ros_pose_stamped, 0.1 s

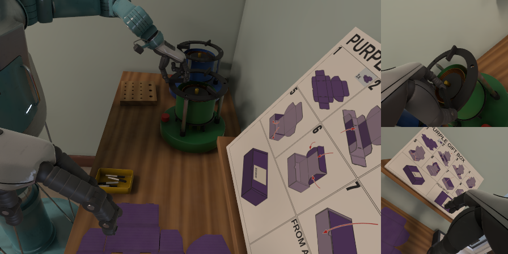R 524 -408 445, 29 0 -96, 96 0 29, 96, tips 15 -12 123, 21 106 124, 4 106 125. L 550 264 242, 9 1 -100, -97 -21 -9, 26, tips 13 -22 123, 15 -82 125, 6 -45 63. Base. Camera 654 -555 710, -3 78 -63, 99 12 10
right_pose: {position: {x: 0.5237, y: -0.4075, z: 0.4452}, orientation: {x: 0.699, y: 0.700, z: 0.106, w: 0.104}}
right_gripper: {position: 0.0960}
right_thumb: {thumb_x: 0.0150, thumb_y: -0.0120, thumb_z: 0.1231}
right_index: {index_x: 0.0212, index_y: 0.1056, index_z: 0.1243}
right_middle: {middle_x: 0.0041, middle_y: 0.1063, middle_z: 0.1253}
left_pose: {position: {x: 0.5500, y: 0.2644, z: 0.2420}, orientation: {x: -0.778, y: 0.627, z: -0.030, w: 0.031}}
left_gripper: {position: 0.0259}
left_thumb: {thumb_x: 0.0130, thumb_y: -0.0224, thumb_z: 0.1231}
left_index: {index_x: 0.0148, index_y: -0.0819, index_z: 0.1249}
left_middle: {middle_x: 0.0063, middle_y: -0.0447, middle_z: 0.0632}
base: {forward: 0.0000, left: 0.0000, turn_left: 0.000}

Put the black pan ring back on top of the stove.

right_pose: {position: {x: 0.5234, y: -0.4078, z: 0.4453}, orientation: {x: 0.699, y: 0.700, z: 0.106, w: 0.105}}
left_pose: {position: {x: 0.5498, y: 0.2643, z: 0.2380}, orientation: {x: -0.778, y: 0.627, z: -0.028, w: 0.026}}
left_gripper: {position: 0.0110}
left_thumb: {thumb_x: 0.0194, thumb_y: -0.0672, thumb_z: 0.1023}
left_index: {index_x: 0.0236, index_y: -0.0245, index_z: 0.0989}
base: {forward: -0.0001, left: 0.0001, turn_left: 0.000}
